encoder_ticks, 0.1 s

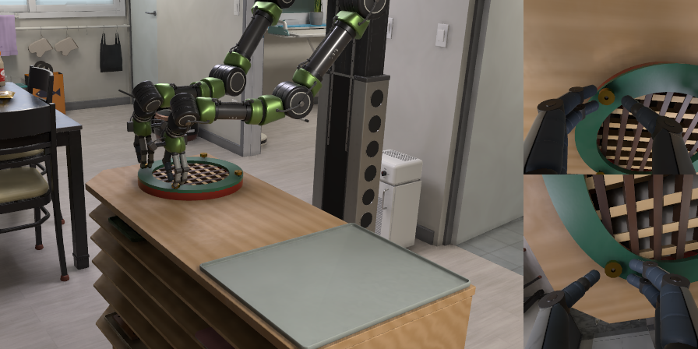R joints -11 33 61 -38 -105 -78, 644 -175 900, 0 1 -100, 13 99 1, 39, tips 0 -24 146, 12 34 148, -12 31 148. L joints -10 32 63 39 -89 100, 649 47 903, 0 0 -100, -3 -100 0, 32, tips 0 24 146, 12 -28 148, -12 -24 146. Torso joints 690. Base. Camera 1509 1633 1527, -57 -76 -32, -81 59 3
1918,2423,2746,1611,853,1161,39,0,-24,146,12,34,148,-12,31,148,1932,2413,2767,2496,1040,3181,32,0,24,146,12,-28,148,-12,-24,146,690,0,0,2048

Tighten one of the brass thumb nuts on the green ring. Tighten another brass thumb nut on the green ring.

1912,2343,2882,1610,1038,850,36,0,-25,146,12,27,147,-12,26,147,1918,2343,2884,2410,1202,3477,36,0,25,146,12,-30,147,-12,-25,147,690,0,0,2048
